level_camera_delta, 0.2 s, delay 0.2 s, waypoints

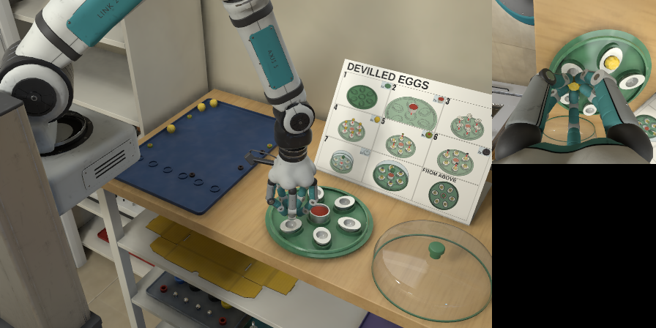R 75 793 921, 0 100 0, 97 0 25, 19, tips 0 -16 146, 16 -5 146, 11 14 146, -11 14 146, -16 -5 147. Base. Camera 867, -2 58 81, 100 4 0

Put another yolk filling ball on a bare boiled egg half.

R500520500500500500485t500502499i497502498m497497498r503497498l504501497 B500500500
